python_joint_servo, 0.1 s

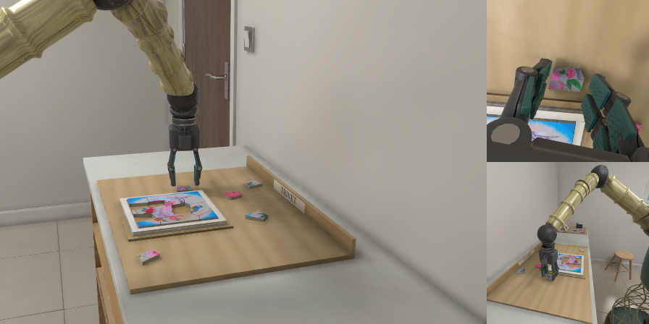R joints 127 4 41 95 -46 -51 -20, 731 81 853, 0 0 -100, 98 -21 0, 52. Torso joints 532. Camera 364 -1326 1342, 34 89 -29, 94 -35 2
arm.servo_j([2.212, 0.067, 0.712, 1.665, -0.801, -0.889, -0.350])
arm.gripper.move(0.052)
torso.move(0.532)

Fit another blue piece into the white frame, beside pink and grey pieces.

arm.servo_j([2.192, 0.067, 0.714, 1.665, -0.824, -0.879, -0.335])
